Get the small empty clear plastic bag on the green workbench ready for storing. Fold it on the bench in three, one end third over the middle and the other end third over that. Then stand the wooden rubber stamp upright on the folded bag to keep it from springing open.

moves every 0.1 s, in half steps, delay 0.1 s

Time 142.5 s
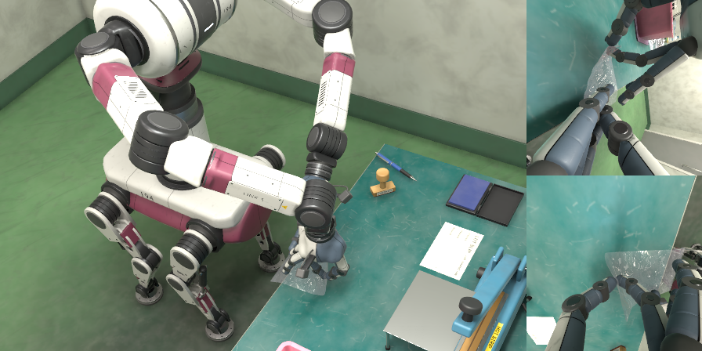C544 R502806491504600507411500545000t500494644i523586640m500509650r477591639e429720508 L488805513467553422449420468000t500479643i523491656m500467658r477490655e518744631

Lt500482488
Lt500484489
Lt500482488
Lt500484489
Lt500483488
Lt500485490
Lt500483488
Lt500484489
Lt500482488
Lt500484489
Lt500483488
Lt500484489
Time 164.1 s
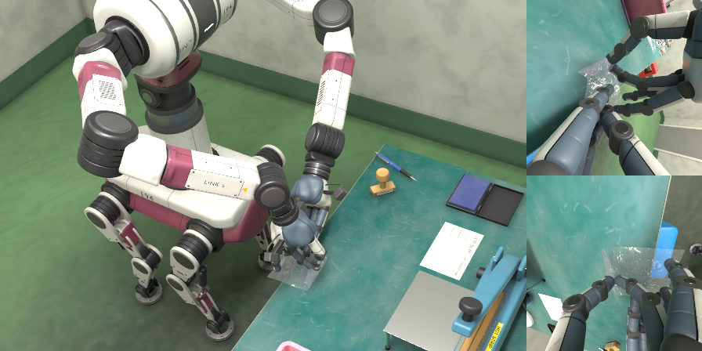C544 R494804497527596493416527546000t500492647i523578645m500508649r477577645e407712501 L487806514467553422435427478000t500479643i523491656m500468658r477490655e518744632

R494504503498502498500
R492506505498502498500
R492508505496502498500
R492506505e490506497
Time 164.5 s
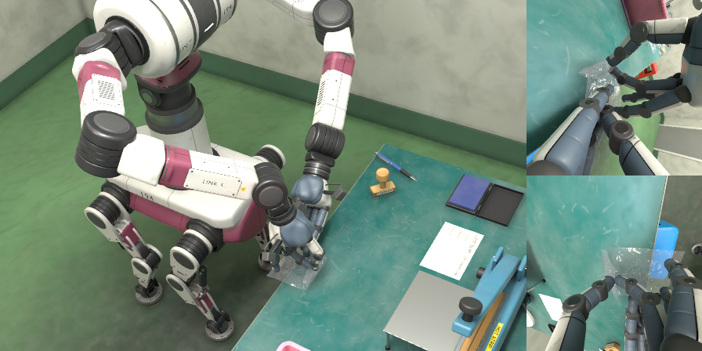C544 R493805498528596491416529547000t500492647i523578645m500508649r477577645e406712501 L487806514467553422435427478000t500479643i523491656m500468658r477490655e518744632

R494506503498502498500
R494506501
Lm500524497
Lm500527496
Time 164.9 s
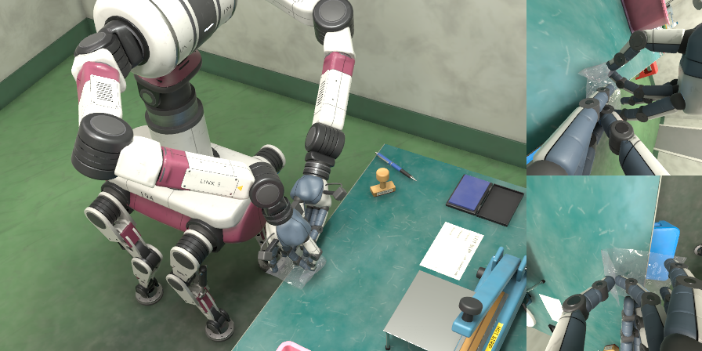C544 R492806498530595489417531547000t500492646i523578645m500508649r477577645e404713500 L488806514467553422435427478000t500479643i523491656m500468658r477490655e518744632

Lm500530496
Lm500529496
Lm500534494
Lm500537493
Lm500539492
R502500500 Lm500541490
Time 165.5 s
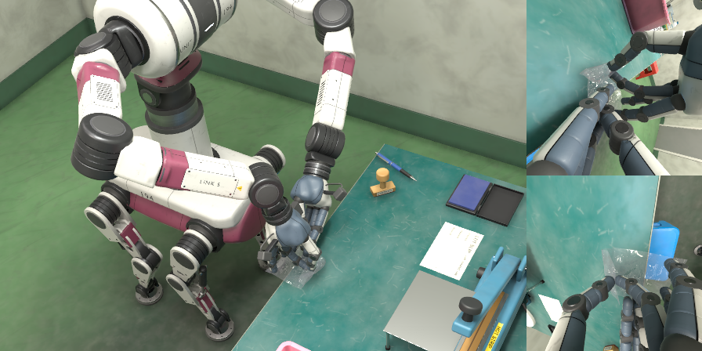C544 R491806498529595489417531547000t500492646i523578645m500508649r477577645e404713500 L488806514467553422435427478000t500480643i523491656m500470658r477490655e518743632

L500502498m500528496
R506500499 L502504498m500519498
R508500497500498500500 L504504498t500486490m500517499
R510500495 L508504499t500485490m500523497
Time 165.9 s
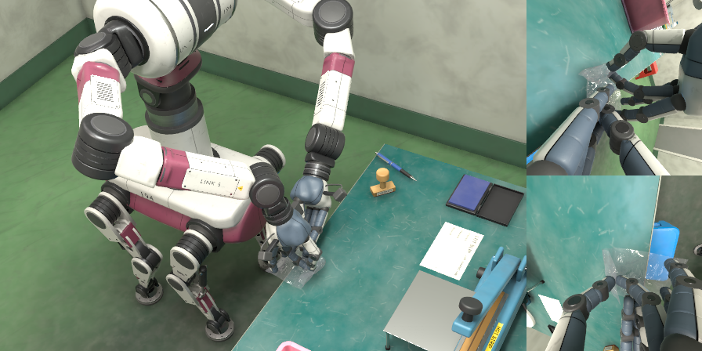C544 R492806498529595489417531547000t500493646i523578645m500509649r477577645e405713500 L487806514467553422435427478000t500480644i523491656m500470658r477490655e518744632

R512500495 L510506497m500526496
R512500495 L512504495m500528496
R514500495500498500500 L512504495m500529495
R515500493 L510504495
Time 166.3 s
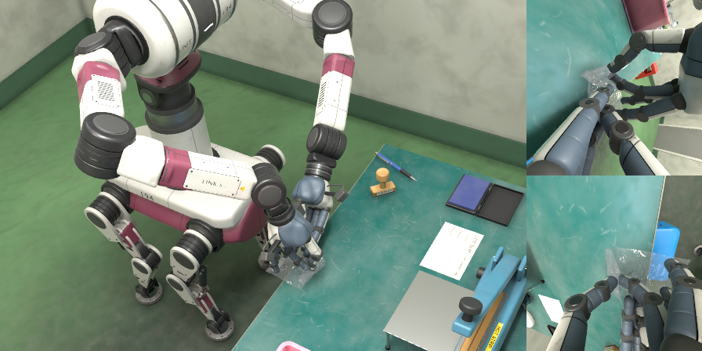C544 R493806498529595490417530546000t500496645i523578645m500512650r477577645e406713500 L488806513467553422435427478000t500481644i523491656m500471658r477490655e518746632

L510504495m500534493
R510500495m500479491 Lt500485490
L508504495m500536492
Lm500538491
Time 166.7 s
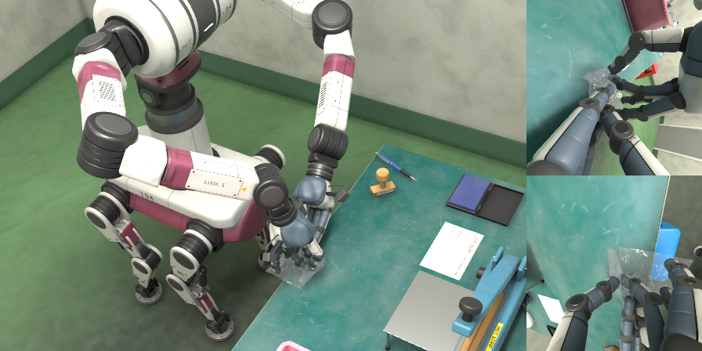C544 R493806497528595490416530546000t500499644i523578645m500514650r477577645e407713501 L489806513467553422435427478000t500481644i523491656m500472658r477490655e517746632

Lm500540490
Rr500501500 Lm500542489
R502500500t500499500i500506497m500484493r500507497 L500502500m500544488
R498502502t500496501i500517491m500489495r500518490 L496500502i500498500m500546487
R496502502t500485501i500518489m500502496r500518489 Lm500548486
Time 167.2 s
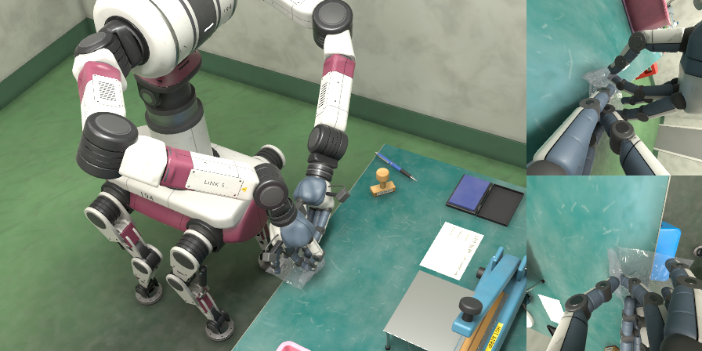C544 R493806497529595490416530546000t500497644i523581643m500513650r477581643e407713501 L489806513467553422435427478000t500481644i523492655m500472658r477490655e517746632

R498502502502500502500t500483501i500515490m500505496r500517489 Lm500550484
R502502500502500504500t500483501i500506495m500507497r500511492 Lm500525496
R502504500502500504500t500491501i500505496m500505500 Lm500518498
R500502500502500502500t500497500i500505496m500502501 Lm500517498
